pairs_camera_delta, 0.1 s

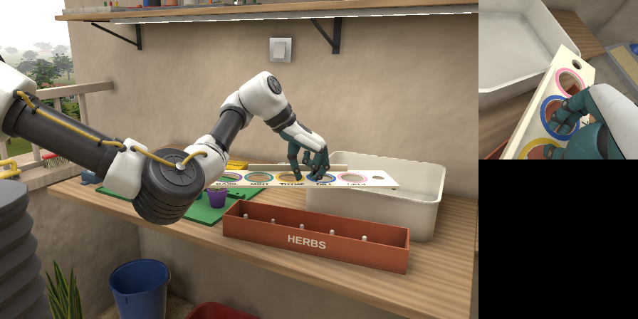R 154 38 879, 1 94 35, 100 0 -3, 13, tips 15 32 124, 24 60 126, 6 61 125, -10 43 56, -22 42 51. Base. Camera 479, -1 -95 -31

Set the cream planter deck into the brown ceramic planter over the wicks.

position x=+13 y=+10 z=-8 rotation rx=+0.4 ry=+6.1 rz=+2.4 grip=-13 thumb thumb_x=+2 thumb_y=+17 thumb_z=-5 index index_x=-2 index_y=-10 index_z=-3 middle middle_x=+0 middle_y=-7 middle_z=-3 ring ring_x=+0 ring_y=-1 ring_z=+1 little little_x=+0 little_y=+0 little_z=+0 | base forward=+0 left=+0 turn_left=+0.0
